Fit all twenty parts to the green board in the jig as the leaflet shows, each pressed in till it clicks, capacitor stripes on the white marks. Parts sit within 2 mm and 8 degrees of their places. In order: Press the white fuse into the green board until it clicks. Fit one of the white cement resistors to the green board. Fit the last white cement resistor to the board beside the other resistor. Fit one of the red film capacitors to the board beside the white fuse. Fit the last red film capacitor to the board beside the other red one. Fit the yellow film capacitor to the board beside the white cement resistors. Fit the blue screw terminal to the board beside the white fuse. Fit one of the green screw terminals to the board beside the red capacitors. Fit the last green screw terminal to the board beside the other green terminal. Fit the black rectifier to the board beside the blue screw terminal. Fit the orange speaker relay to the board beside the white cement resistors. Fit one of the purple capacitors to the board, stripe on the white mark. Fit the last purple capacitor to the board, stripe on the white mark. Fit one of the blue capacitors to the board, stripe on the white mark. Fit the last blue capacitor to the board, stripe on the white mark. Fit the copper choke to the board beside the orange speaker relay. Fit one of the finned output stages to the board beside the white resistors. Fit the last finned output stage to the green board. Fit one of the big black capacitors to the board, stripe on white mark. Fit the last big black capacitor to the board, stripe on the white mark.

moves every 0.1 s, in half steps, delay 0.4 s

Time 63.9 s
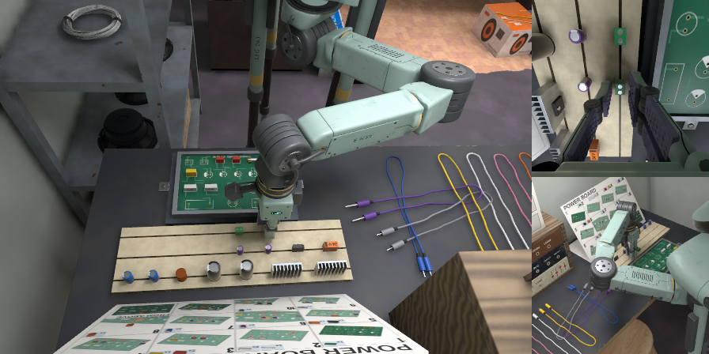C553 R512665340500600500492500600021e590612385

hold
hold
hold
hold
hold
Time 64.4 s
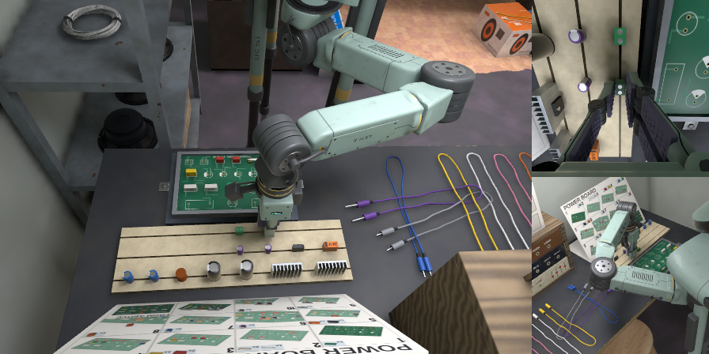C553 R512665340500600500492500600012e590612385

hold
hold
hold
R500492500
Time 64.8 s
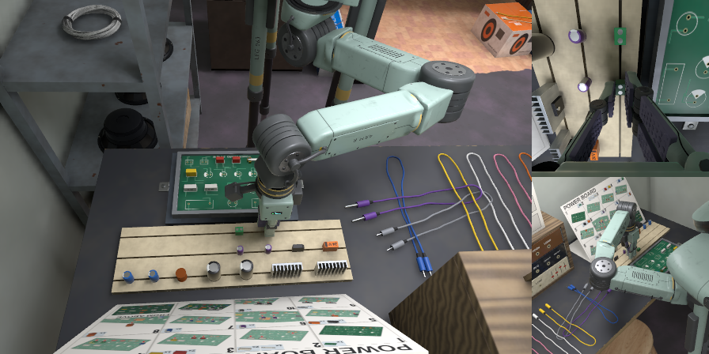C553 R512665340500600500492500600011e590612385

R498476500
R487460515
R465454541
R444464564
R433482575
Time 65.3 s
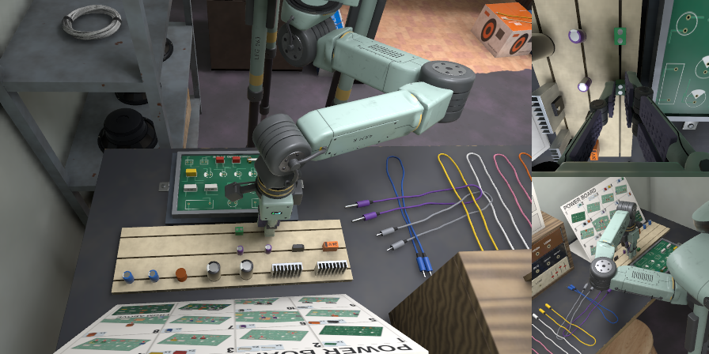C553 R512664340500600500492500600011e590611385

R430494581
R430498583
R430500583502502500500
R428500583
